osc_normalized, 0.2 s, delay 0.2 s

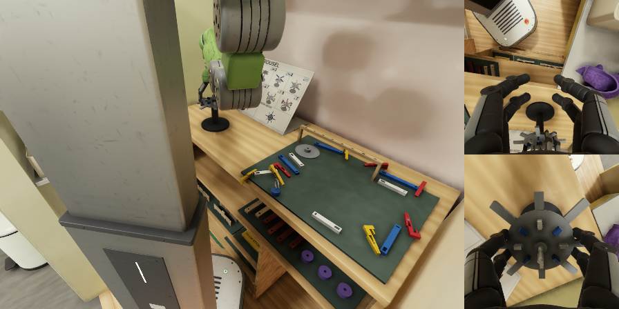R 577 -2 131, -3 -2 -100, -28 96 -1, 99, tips 18 -59 148, 18 56 148, -18 57 147, -18 -60 147. L 365 141 156, 10 -6 -99, 56 83 0, 38, tips 18 27 147, 18 -27 147, -18 -27 147, -18 27 147. Base. Camera -394 -249 558, 79 13 -60, 16 -99 0

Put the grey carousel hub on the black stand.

[0.003, -0.003, -0.006, 0.000, 0.000, 0.000, -0.35, 0.006, -0.092, 0.000, -0.006, 0.162, 0.019, -0.006, 0.168, 0.019, -0.006, -0.193, 0.025, 0.000, 0.000, 0.000, 0.000, 0.000, 0.000, 0.40, 0.000, 0.000, 0.000, 0.000, 0.000, 0.000, 0.000, 0.000, 0.000, 0.000, 0.000, 0.000, 0.000, 0.000, 0.000]
